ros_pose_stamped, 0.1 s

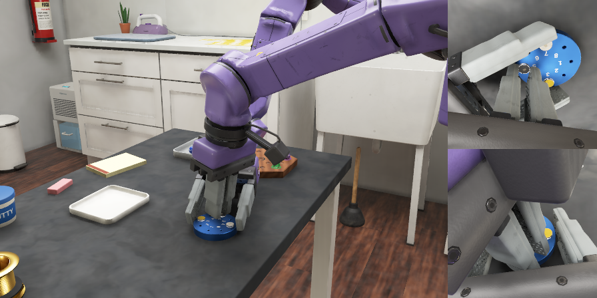R 583 -91 23, 47 79 -39, 86 -51 0, 69. L 572 -116 26, 8 -15 -99, 87 50 0, 12. Camera 725 498 348, -24 -91 -33, -96 26 -1
right_pose: {position: {x: 0.5831, y: -0.0906, z: 0.0227}, orientation: {x: -0.722, y: -0.415, z: -0.481, w: 0.274}}
right_gripper: {position: 0.0693}
left_pose: {position: {x: 0.5723, y: -0.1158, z: 0.0262}, orientation: {x: 0.500, y: 0.862, z: -0.043, w: 0.072}}
left_gripper: {position: 0.0117}

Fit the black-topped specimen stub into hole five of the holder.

right_pose: {position: {x: 0.5830, y: -0.0905, z: 0.0226}, orientation: {x: -0.722, y: -0.415, z: -0.481, w: 0.273}}
right_gripper: {position: 0.0633}
left_pose: {position: {x: 0.5725, y: -0.1159, z: 0.0260}, orientation: {x: 0.500, y: 0.862, z: -0.043, w: 0.072}}
left_gripper: {position: 0.0257}
